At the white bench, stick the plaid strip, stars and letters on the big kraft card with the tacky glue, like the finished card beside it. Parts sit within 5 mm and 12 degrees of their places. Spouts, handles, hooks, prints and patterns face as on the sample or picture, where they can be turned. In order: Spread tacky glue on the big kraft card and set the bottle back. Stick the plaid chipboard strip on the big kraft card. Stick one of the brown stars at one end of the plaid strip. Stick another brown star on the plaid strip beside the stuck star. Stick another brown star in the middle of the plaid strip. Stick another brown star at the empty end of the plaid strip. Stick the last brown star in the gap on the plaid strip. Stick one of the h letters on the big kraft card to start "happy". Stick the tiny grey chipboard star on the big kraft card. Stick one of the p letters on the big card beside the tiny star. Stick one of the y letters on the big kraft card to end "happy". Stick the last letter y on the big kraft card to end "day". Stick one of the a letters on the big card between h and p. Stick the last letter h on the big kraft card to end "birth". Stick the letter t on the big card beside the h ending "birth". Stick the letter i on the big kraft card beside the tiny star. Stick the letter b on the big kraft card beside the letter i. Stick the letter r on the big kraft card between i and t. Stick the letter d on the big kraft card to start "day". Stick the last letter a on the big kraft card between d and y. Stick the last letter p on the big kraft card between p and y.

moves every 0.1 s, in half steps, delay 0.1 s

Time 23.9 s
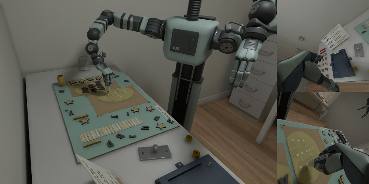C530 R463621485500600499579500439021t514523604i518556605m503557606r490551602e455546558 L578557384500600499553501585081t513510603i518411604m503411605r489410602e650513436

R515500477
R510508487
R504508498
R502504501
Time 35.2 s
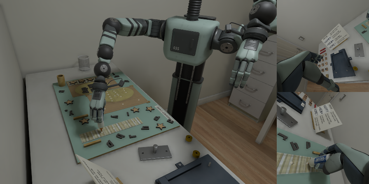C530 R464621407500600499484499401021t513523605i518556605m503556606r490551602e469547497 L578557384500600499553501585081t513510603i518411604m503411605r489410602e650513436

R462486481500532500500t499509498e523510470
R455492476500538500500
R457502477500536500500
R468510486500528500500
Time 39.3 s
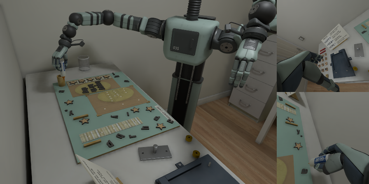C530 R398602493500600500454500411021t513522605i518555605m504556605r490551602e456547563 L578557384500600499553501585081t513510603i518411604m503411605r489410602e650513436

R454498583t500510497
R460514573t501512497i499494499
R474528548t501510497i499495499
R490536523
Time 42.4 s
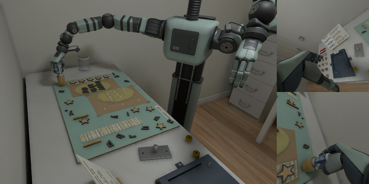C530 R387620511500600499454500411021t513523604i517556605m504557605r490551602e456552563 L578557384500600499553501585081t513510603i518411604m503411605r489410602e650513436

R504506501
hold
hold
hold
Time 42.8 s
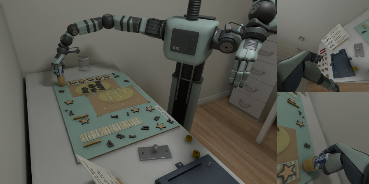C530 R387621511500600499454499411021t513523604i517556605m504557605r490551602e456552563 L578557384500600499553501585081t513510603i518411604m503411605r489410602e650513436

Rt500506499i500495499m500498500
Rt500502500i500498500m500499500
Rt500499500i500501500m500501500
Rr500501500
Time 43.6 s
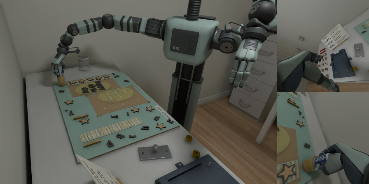C530 R387621511500600499454499411026t513520605i517558605m504559605r490553602e456552563 L578557384500600499553501585081t513510603i518411604m503411605r489410602e650513436

Rt500491500i500509500m500509500r500513500
Rm500506500
Rr500507500
Ri500501500
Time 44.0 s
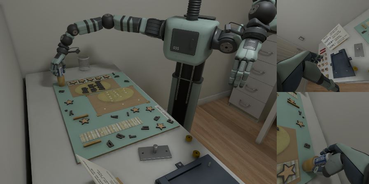C530 R387621511500600499454499411042t512512605i518567605m503567606r490565602e456552563 L578557384500600499553501585081t513510603i518411604m503411605r489410602e650513436

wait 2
R502496501
R502486501
R504474501
R504458501
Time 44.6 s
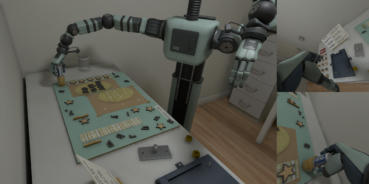C530 R387619511500600499454499411043t512511605i518567605m503567606r490567602e456551563 L578557384500600499553501585081t513510603i518411604m503411605r489410602e650513436

R502448501
R502446501
R504450501
R504460501
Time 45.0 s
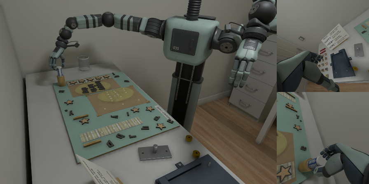C530 R387609511500600499454499411043t512511605i518567605m503567606r490567602e456548563 L578557384500600499553501585081t513510603i518411604m503411605r489410602e650513436

R503470500
R502482501
hold
hold
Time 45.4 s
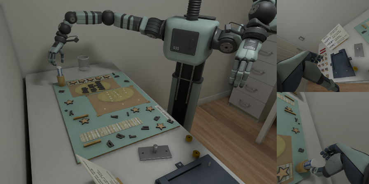C530 R387604511500600499454499411043t512511605i518567605m503567606r490567602e456547563 L578557384500600499553501585081t513510603i518411604m503411605r489410602e650513436

hold
Ri500501500
Rt500495501i499507501m500491496r500495498
Rt500487501i497514501m500478483r500480490
Rt500481499i496518499m501472467r501470474
Rt500483498i496514497m502480464r502473462
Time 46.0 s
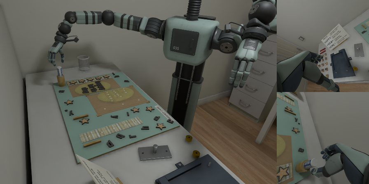C530 R387604511500600499454499411049t512503606i516578607m503551595r489554596e456547563 L578557384500600499553501585081t513510603i518411604m503411605r489410602e650513436

Rr502486465
hold
Rm500500496r500500492
Rm500500498r500500497
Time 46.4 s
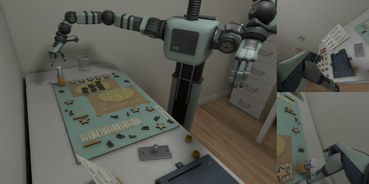C530 R387604511500600499454499411059t512490603i513587605m505537564r492534557e456547563 L578557384500600499553501585081t513510603i518411604m503411605r489410602e650513436

hold
hold
R513500490502498501500t500506501i500498500
R525504477502494501500t500509500i500495500
R539510462499490502500t500511496i500492496
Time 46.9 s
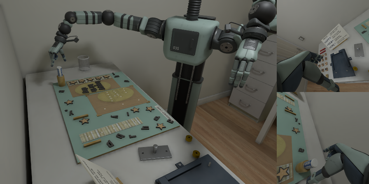C530 R389604509500600500455500411055t512492604i513584605m505537563r492534556e456547563 L578557384500600499553501585081t513510603i518411604m503411605r489410602e650513436

R549516449499486502500t500511491i500492491
R559520439500482500500t500505494i500493489
R567522428500478500500t500504494i500499494
R574524423500478500500t500502498i500500499
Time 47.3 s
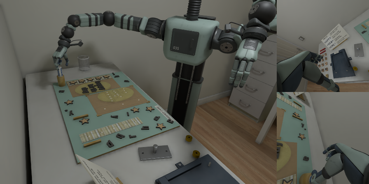C530 R399608497500600500466499406038t513504597i513573597m505537563r492534556e456548564 L578557384500600499553501585081t513510603i518411604m503411605r489410602e650513436

R575524421500478500500t500509498i500494501m500500498r500500499e493504477
R574524423498478499500t500501498i500499498m500500499r500501500
R572524422498478499500t500503500i500496500
R573524420500476500500t500509499i501490498m500500498r500500498
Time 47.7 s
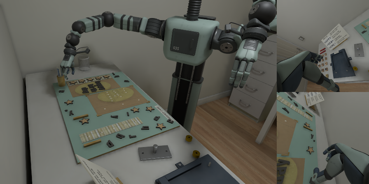C530 R415614480500600499482499402032t513509594i513571596m505537562r492534555e455548558 L578557384500600499553501585081t513510603i518411604m503411605r489410602e650513436

R575526421500476500500t501517497i502482496m500500497
R574526423500478500500t501514497i502486496r500500498
R572524422499478502500t500490499i499511499m500500502r500500502
R572524422499478502500t499484501
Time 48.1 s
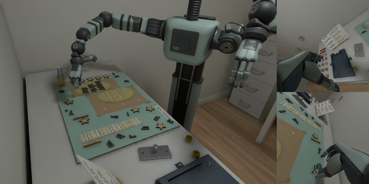C530 R431620462500600500500500400010t513523592i514555593m505537559r492534553e453547545 L578557384500600499553501585081t513510603i518411604m503411605r489410602e650513436

R574524423498478499500m500500503e501512426
R574524423498478499500e505516424
R572526422500476500500t500498500e510514417
R572524422499476502500
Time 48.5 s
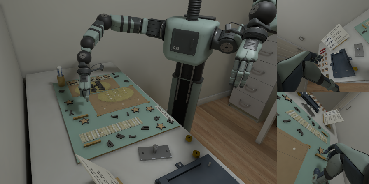C530 R444625447500600499515499401034t512507593i513571594m505537562r492534556e454549533 L578557384500600499553501585081t513510603i518411604m503411605r489410602e650513436

R571524423499478502500
R571524423500478500500
R570522425500480500500
R562520434497482500500
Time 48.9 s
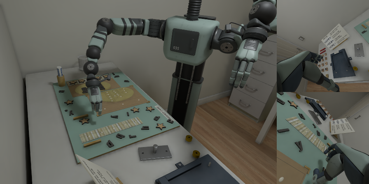C530 R462631427500600500534500406035t513507593i513572594m505537562r492534556e461552509 L578557384500600499553501585081t513510603i518411604m503411605r489410602e650513436

R552518444497484500500
R539514459500488500500
R530508470500490500500
R520504480
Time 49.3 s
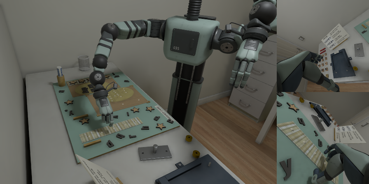C530 R473635415500600500544500410035t513507593i513572594m505537562r492534556e468556498 L578557384500600499553501585081t513510603i518411604m503411605r489410602e650513436

R512502487497496500500
R506500495
hold
R499500504500500500500
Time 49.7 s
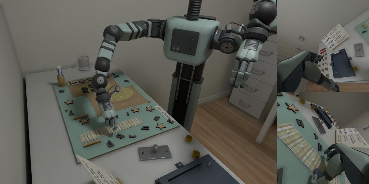C530 R475636412499600498547499412035t513507593i513572594m505537562r492534556e470556496 L578557384500600499553501585081t513510603i518411604m503411605r489410602e650513436

hold
R500500503
R500508503
R499518504
R499520504
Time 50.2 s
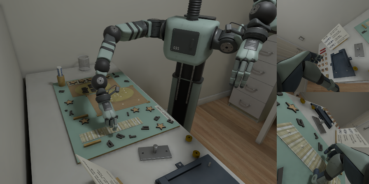C530 R475638412499600499547499412035t513507593i513572594m505537562r492534556e470558496 L578557384500600499553501585081t513510603i518411604m503411605r489410602e650513436

R498518503502500501500
R500514503
R502510504
R500504503
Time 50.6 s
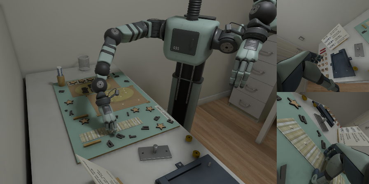C530 R475642412499600499547500412035t513507593i513572594m505537562r492534556e471560495 L578557384500600499553501585081t513510603i518411604m503411605r489410602e650513436

Rt501500500
hold
Ri500501501
Rt500502498i500499498
Rt500506498i500495498
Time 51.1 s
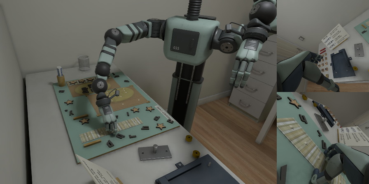C530 R475642412499600499547500412035t513507593i513571594m505537562r492534556e471560495 L578557384500600499553501585081t513510603i518411604m503411605r489410602e650513436

Rt500506498
Ri500495499
Rt499500500i500499500
Rt500503500i501496499m500500499r500500499
Rt500505500i501494499m500500497r500500497
Rt500507500i501493499
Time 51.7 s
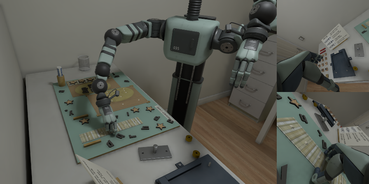C530 R475642412499600499547500412031t513510592i513569592m505537561r492534555e471560495 L578557384500600499553501585081t513510603i518411604m503411605r489410602e650513436

Rt500507499m500500497
R500494503m500500497r500500498
R500486503r500500498
R499480502498500499500m500500497r500500498
